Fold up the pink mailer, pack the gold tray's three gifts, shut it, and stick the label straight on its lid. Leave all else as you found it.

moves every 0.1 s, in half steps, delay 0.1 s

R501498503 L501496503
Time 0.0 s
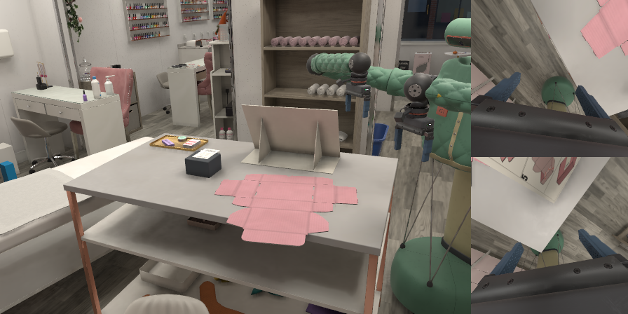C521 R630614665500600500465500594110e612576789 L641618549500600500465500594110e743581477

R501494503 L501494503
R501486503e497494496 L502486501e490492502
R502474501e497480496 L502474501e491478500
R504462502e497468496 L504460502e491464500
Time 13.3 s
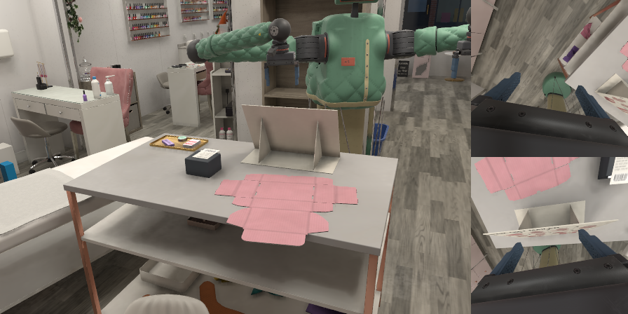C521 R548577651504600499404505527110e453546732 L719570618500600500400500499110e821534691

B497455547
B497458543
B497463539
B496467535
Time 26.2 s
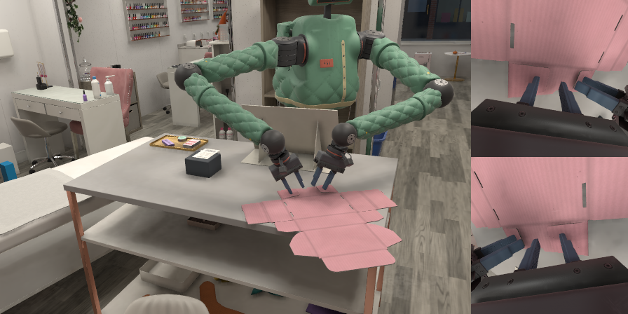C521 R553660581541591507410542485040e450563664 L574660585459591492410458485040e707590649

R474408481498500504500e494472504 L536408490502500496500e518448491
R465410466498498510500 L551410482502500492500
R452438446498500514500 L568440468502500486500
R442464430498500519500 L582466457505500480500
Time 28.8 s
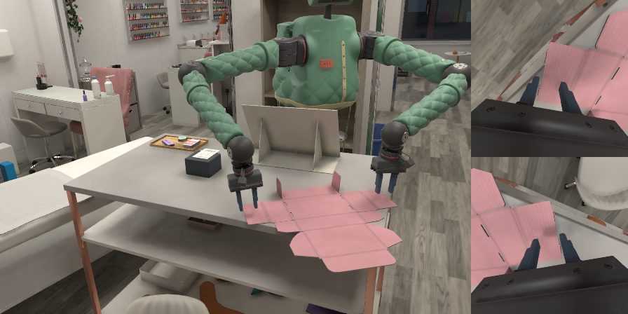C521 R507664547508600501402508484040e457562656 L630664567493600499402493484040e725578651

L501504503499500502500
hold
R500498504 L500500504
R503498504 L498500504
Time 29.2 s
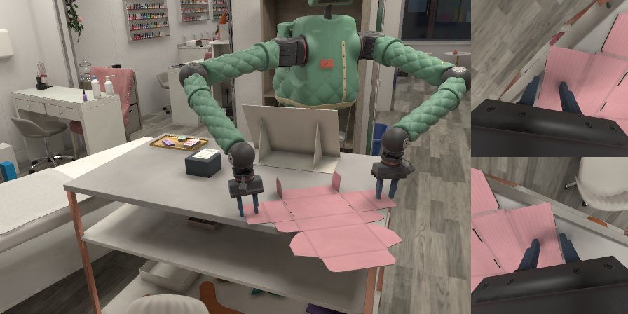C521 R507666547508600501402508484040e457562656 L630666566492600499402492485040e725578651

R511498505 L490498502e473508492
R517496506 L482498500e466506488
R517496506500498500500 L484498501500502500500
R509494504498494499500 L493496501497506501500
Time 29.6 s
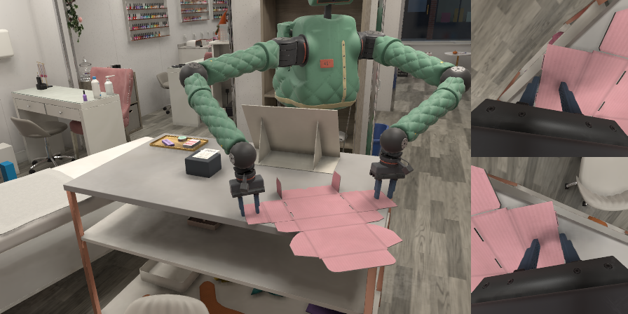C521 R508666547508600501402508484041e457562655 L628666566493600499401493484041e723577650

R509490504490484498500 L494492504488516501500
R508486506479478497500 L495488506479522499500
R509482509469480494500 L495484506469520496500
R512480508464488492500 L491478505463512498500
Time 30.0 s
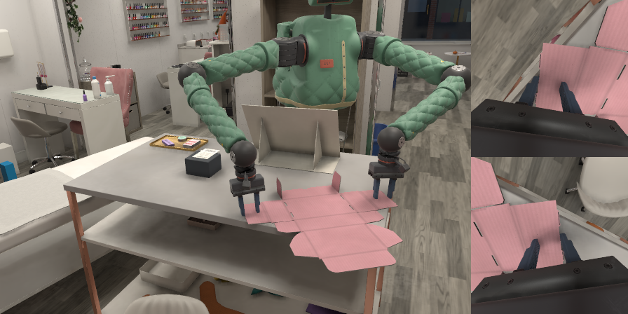C521 R508665547508599492404505473042e452561661 L629665567495599490400494496042e726575651

R514470504464498487500 L488466503462502502500e514482502
R516462503468504483500e476492533 L487460500464496505500
R516470503480504486500e489496515 L487470498478496505500
R513484502
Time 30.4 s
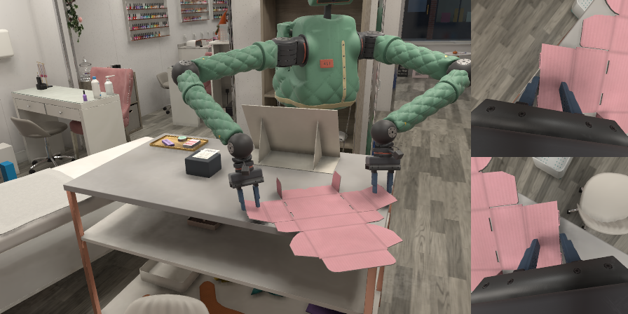C521 R509659548515594469404506472041e446559670 L627659567495594466400494497041e732570653

L497498501
hold
hold
hold
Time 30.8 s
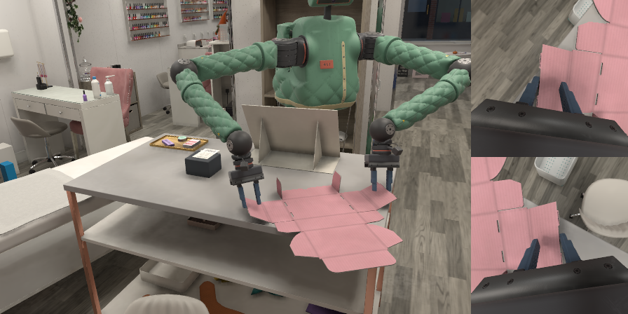C521 R510659547516593468404507473041e445560670 L627659566495593465400494496041e732571653

R517468506494500493500 L486468502491500505500
R528442507488502488500 L474442499485496508500
R538426509491502487500 L466426497488498512500e488486492
R543428512497502488500 L460428496494500513500e479484488
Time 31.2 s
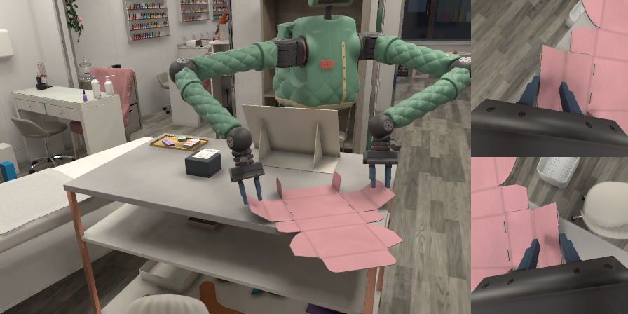C521 R512652548519591463404510474041e443559674 L624652566493591459401490495041e732568653

R550436511501500489500 L454434494498500510500
R549448508 L458450495499500506500
R514484502502498496500 L492484498498500504500
R474522499 L531524506
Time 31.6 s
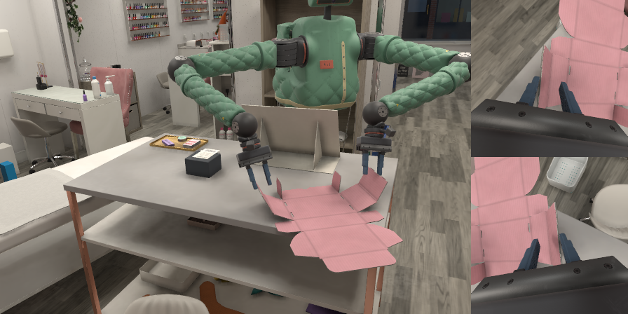C521 R521640549524589463405515474040e443557674 L615641565488590457401485495040e730565651

R452550495 L552550511e527536517
R450558494 L554558512502500501500e522534515
R450552494509504500500 L554554512511498505500e518532513
R453532491520508500500 L548532505519494507500
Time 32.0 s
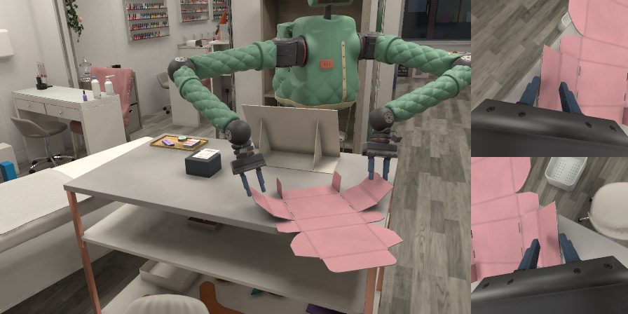C521 R511651548525590464405516474040e443560675 L625651566488590458401484495040e737570655

R476492475529510505500 L534492485528490507500
R507462461531510508500e562490412 L509464462532490502500
R544462444528506511500e581490390 L480464435529494499500
R564486435523500513500 L462488418524500496500
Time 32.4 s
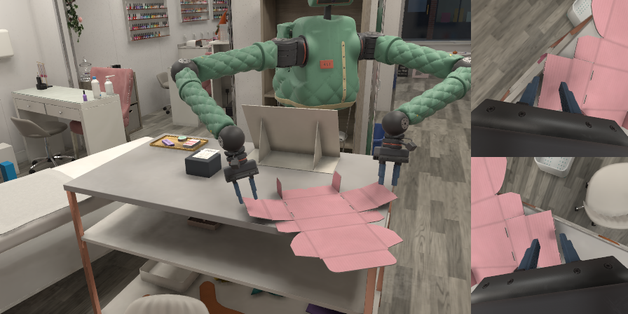C521 R508649541520596481403517484040e452557661 L630649561487596476403483485040e730568652

R576502430520498514500 L454506410522502495500
R578504433518498513500 L452502411520502496500e334522454
R581526456516498512500 L444528436518502495500e321530462
R574544480515498511500 L442544459516502494500
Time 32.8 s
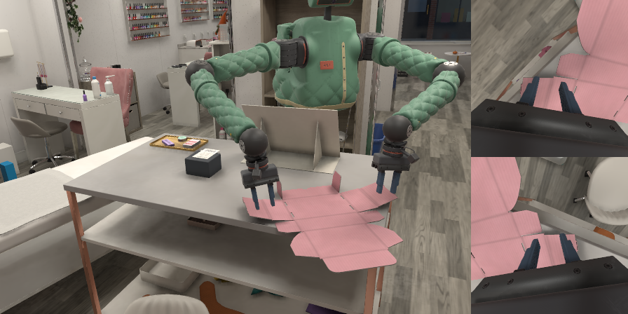C521 R524651527512599496402511484040e472559641 L620651542489599493402488484040e701573643

R546534495 L458534482509502495500
R518510500503500504500 L484512497504500497500
hold
L503496504498500499500
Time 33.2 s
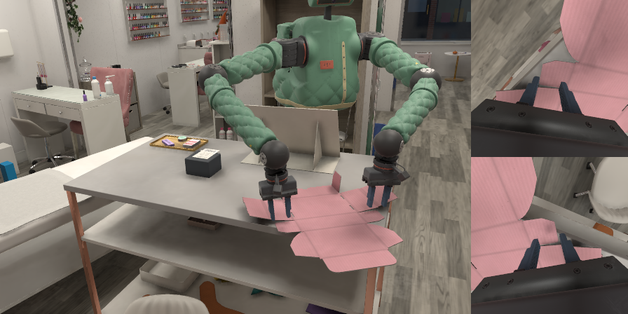C521 R532658525508600502402508484040e479561635 L613658538492600500402492484040e689576642

hold
hold
hold
hold
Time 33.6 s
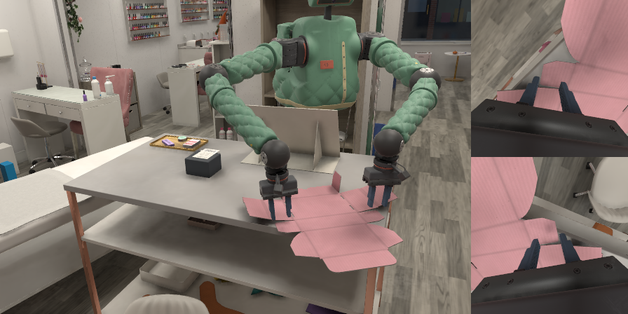C521 R532658525508600502402508484040e479561635 L613658537492600499402492484040e688576642

R500494504
hold
hold
hold
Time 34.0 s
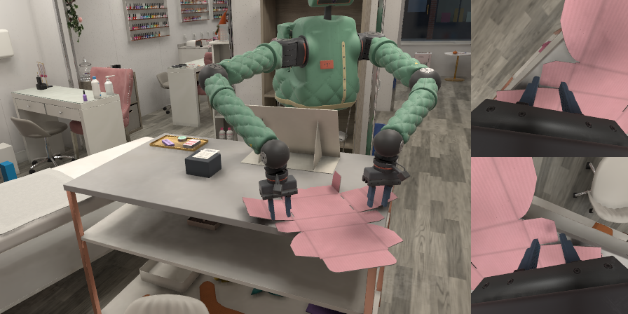C521 R532657525508600501402508484040e478561636 L613658537492600499402492484040e688576642

R501524503 L503524504
R504550502 L505548504
R504548502 L504546506
R504522500 L503522504
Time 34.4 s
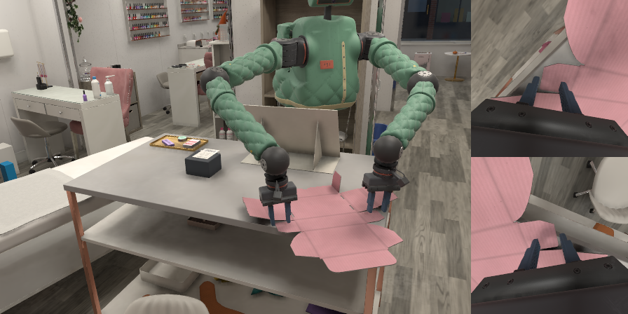C521 R532665525508600502402508484040e480565634 L613665538492600499402492484040e686581643

L503504504
hold
hold
R503498504 L500498504
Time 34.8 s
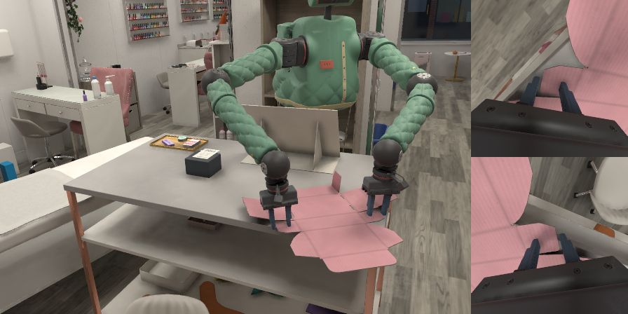C521 R532666524508600501402508484040e481565634 L613666538492600499402492484040e686581643

R511498505e525510485 L492498503
R517496506e528508482 L486498502
R517496506500496500500 L486496502499502502500
R508494506498492499500 L492494503497506501500
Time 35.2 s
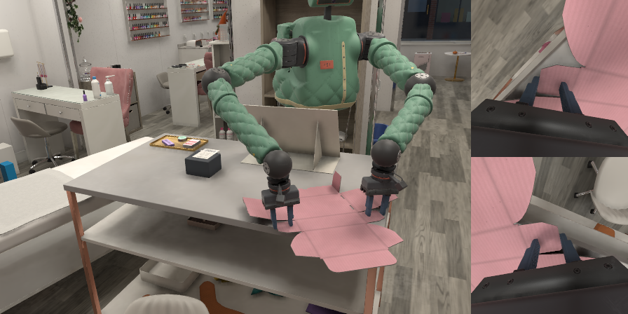C521 R533666525507600501402507484041e481564634 L612666537493600499401493485041e684581643

R508492506488484497500 L493492506489516499500
R507488508478478494500 L492488507479522499500
R509486509469482494500 L492486507469520496500e527490499
R510486507467490491500 L491486505463512498500
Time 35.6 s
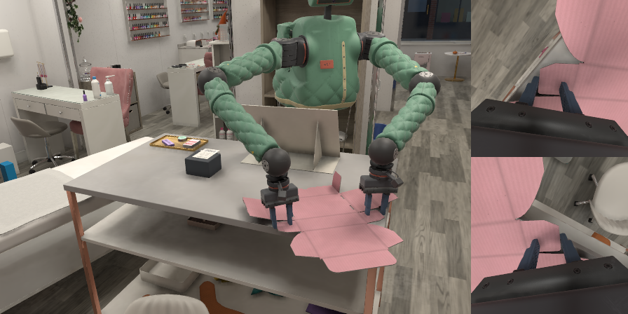C521 R533665525509599489404505472042e475564639 L612665538495599487400495497042e692578643

R514480504472504480500 L489480504467498509500
R515476501482512474500e481510517 L487476500474486521500
R515480501492510480500e498510504 L487480498485488517500
R513490502496504489500e511512492
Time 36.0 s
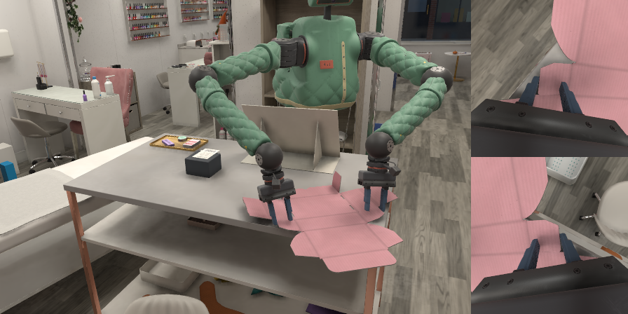C521 R534662525519595474404513476042e467563645 L612662538490594469401487492042e702576644

hold
L491498505500502504500
L491496505
hold
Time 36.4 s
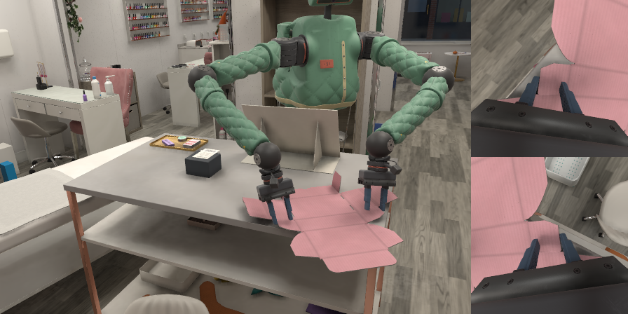C521 R534662525520594473404514477041e467563645 L611662537490594468401486492041e702576644

R513494506502498496500 L491494505500502504500
R518484504507504486500 L487484500501496516500
R522472504513508473500 L483474499503492530500
R529466505520506467500 L477468498508494539500
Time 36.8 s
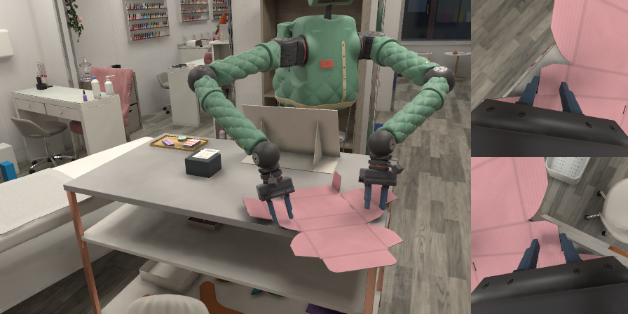C521 R535659525527593476404522481042e466564646 L611659537482593469403478488042e705577645

R533468505524502469500 L472466498512498539500
R535470506527496475500 L470470497518504533500
R530472507529490485500 L472470498522510524500
R532468511529488496500 L467472500524512514500
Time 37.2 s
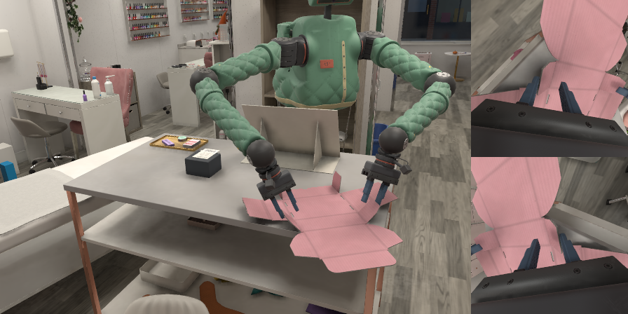C521 R540654526542590494410541486040e470567643 L605654536462591481410459485040e704583646

R539470512524488500500 L462472500523510508500
R545478513514492502500e556502458 L454478498514506504500
R551490513e545504466 L450488498
R556500513e536510475 L446500497
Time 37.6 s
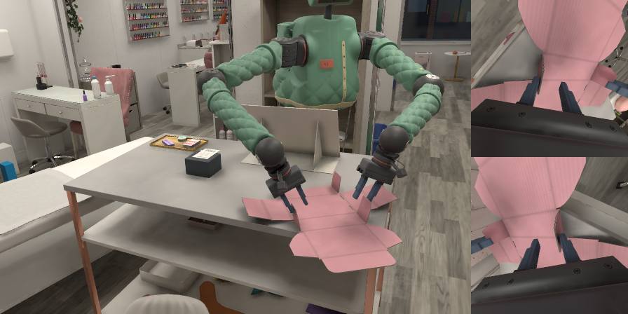C521 R549650527542591507410542486040e477565637 L596650535458591494411458485040e690583644

R554508512e539518474 L449510496e402504491
R549522510e541524475 L453522496e400510497
R542532509e539528479 L462528495
R531540508e539532479 L471540500
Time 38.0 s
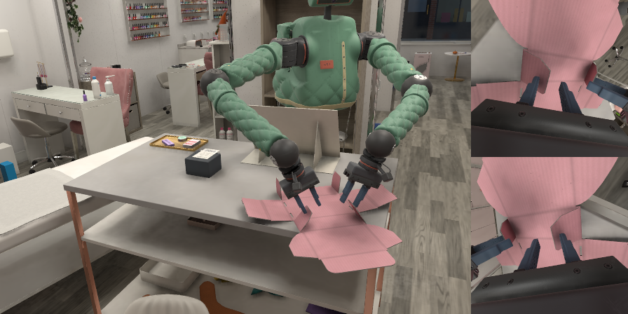C521 R560655529541591507410542485040e481567634 L586655533458591493411458485040e678584643

R520536505 L484536501
R511530505 L494532504
R506526505 L497526505
R503514504 L501512503
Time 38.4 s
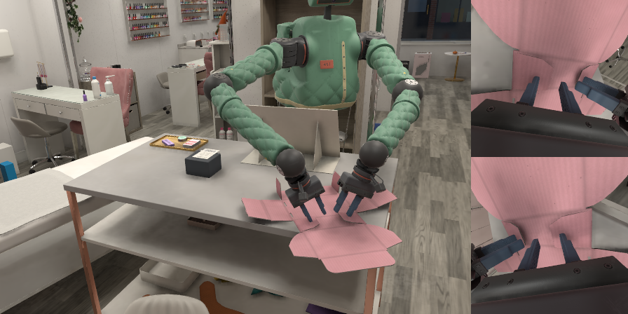C521 R562661529541591507410542485040e483570633 L583662533458591493411458485040e672587644

R501504503497502501500 L503502504
R495470497488504503500 L509470504501500494500
R485432495475506506500e471468515 L519432507503500488500
R475408506468506507500e446454534 L526406525503500484500
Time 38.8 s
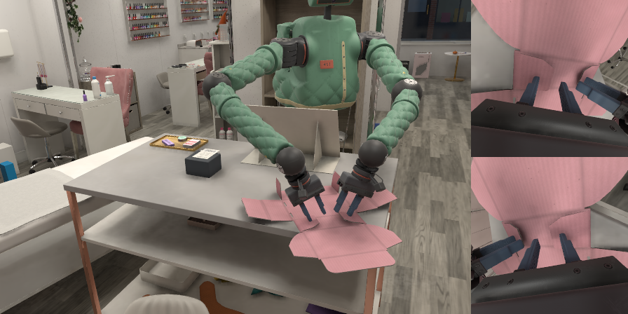C521 R560657528539592498409538484040e478567636 L584657533462592494409462485040e674584643

R471416528465506508500e439458544 L530408549503500479460e534444489
R468446553465508508500 L527438575503502475500e535450492
R465466570465508508496 L522456588504502473500e536454499
R461486583467506509500 L521476601506500474500e530468497
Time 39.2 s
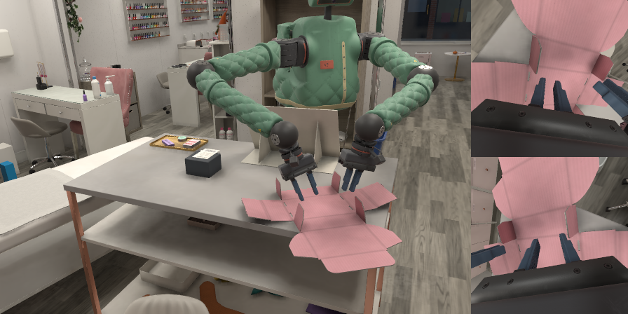C521 R554645538533590473406528480039e462558650 L590643546478597496404478485000e689571641

R461486586465506508500 L523476602507500472500e525466499
R462486588465506508500 L523476602507500472500e518464500
R463482587467506509500 L522476594506500474500e509468500
R462484588467508509500 L517484561e495484496
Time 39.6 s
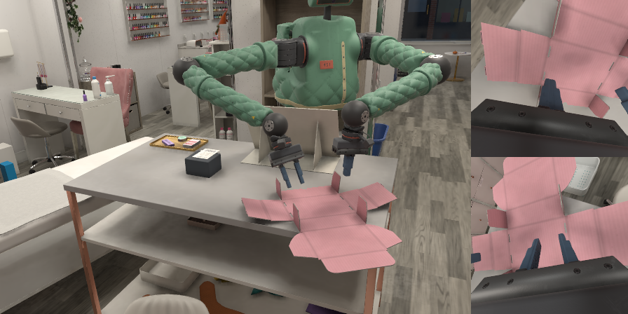C521 R546642555525583450404517479036e446557669 L595639566497600498401497484000e698561642

R463484587465508508500 L506494525503500493500
R465492583465506508500
R468496578465506508500
R476514568467506509500e480506542
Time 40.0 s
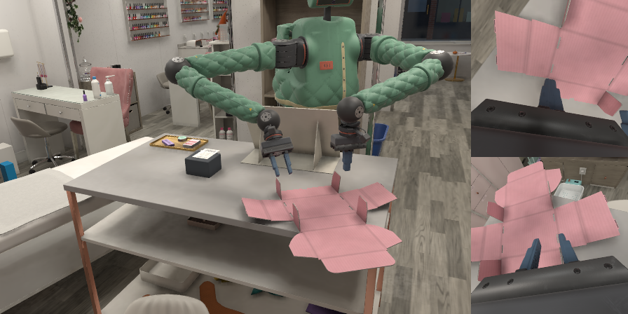C521 R538640572518569430402507482036e436560687 L595638569500600500401500484000e698560641

R486524558467506509500e493510519
R494518535478504505500e499506502 L503496504
R500508513
hold
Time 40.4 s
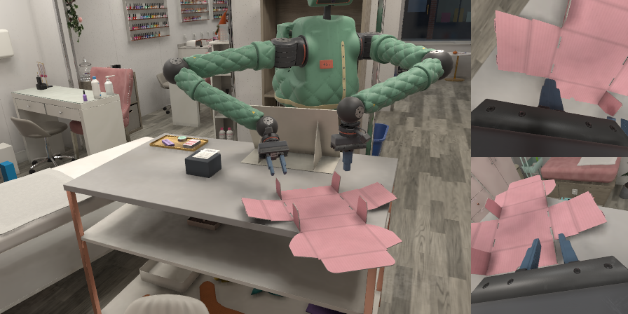C521 R536644580513558420401500484036e434560691 L595638569500600500401500484000e698560641

hold
L501496503
hold
hold
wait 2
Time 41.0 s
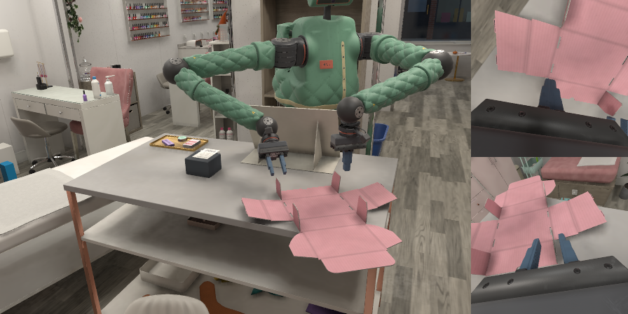C521 R536644580513558420401500484036e434560691 L595638569500600500401500484000e698560641

R502496501
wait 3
R502518501
R500540500497502501500
R502554501
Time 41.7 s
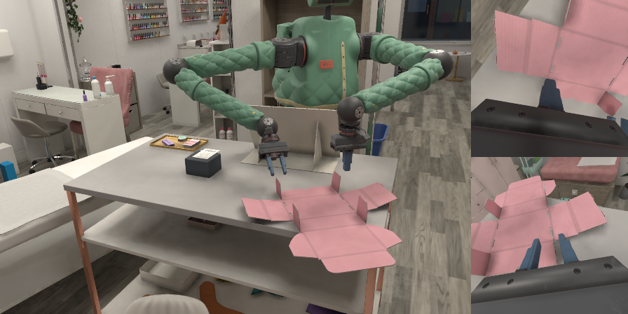C521 R536647580513558420401500484036e435562689 L595638569500600500401500484000e698560641

R501550503
R503530504
hold
R501498503
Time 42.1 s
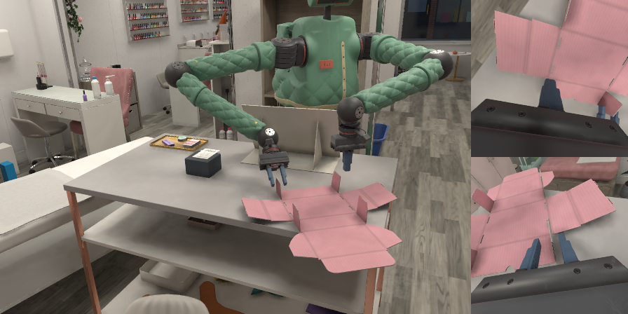C521 R536656580512557419401500485036e437564686 L595638569500600500401500484000e698560641

R501496503500500500464
hold
hold
hold
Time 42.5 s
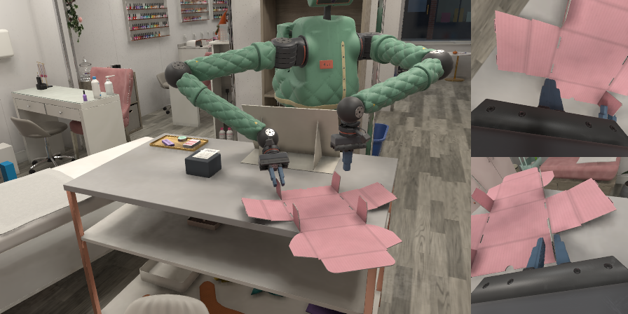C521 R536656580512557419401500485003e437564686 L595638569500600500401500484000e698560641

hold
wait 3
R502496501502500501500
R502492496514500502500
R502488490531500506500
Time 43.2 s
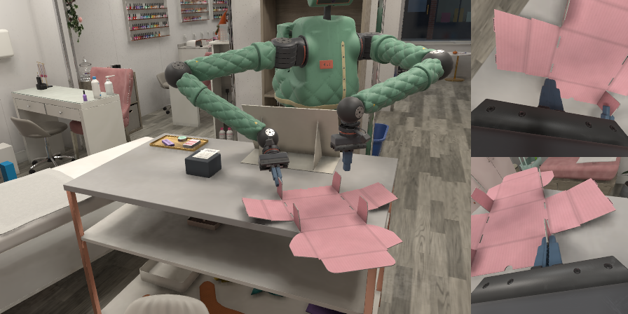C521 R536656579512559420401500485002e437563686 L595638569500600500401500484000e698560641

R502486486537500506500
R505486485539500507500
R505488485539500507500
R505488485540500508500
